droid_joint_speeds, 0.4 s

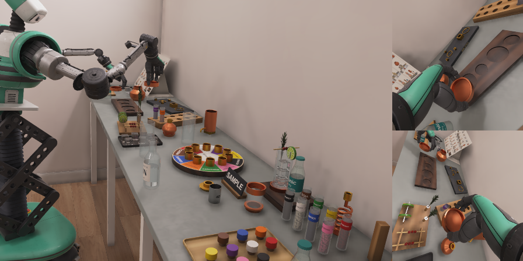R joints 51 65 -17 97 85 -85 -16, 521 -360 246, 0 0 -100, 82 57 0, 65, tips 15 6 124, 24 85 125, 6 86 125, -10 43 56, -22 42 51. L joints 81 37 -71 70 80 -57 -9, 661 163 110, -1 -1 -100, -80 60 0, 65, tips 15 -5 124, 24 -84 125, 6 -85 125, -10 -43 56, -22 -42 51. Torso joints 240. Base. Camera -559 -1745 568, 68 67 -30, 72 -69 7

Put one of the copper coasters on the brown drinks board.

[0.00, 0.00, 0.00, 0.00, 0.00, 0.00, 0.00, 0.48, 0.000, 0.000, 0.000, 0.000, 0.000, 0.000, 0.000, 0.000, 0.000, 0.000, 0.000, 0.000, 0.000, 0.000, 0.000, -0.08, -0.37, -0.02, -0.46, -0.05, 0.16, -0.15, 0.48, 0.000, 0.000, 0.000, 0.000, 0.000, 0.000, 0.000, 0.000, 0.000, 0.000, 0.000, 0.000, 0.000, 0.000, 0.000, 0.000, 0.000, 0.000, 0.000]
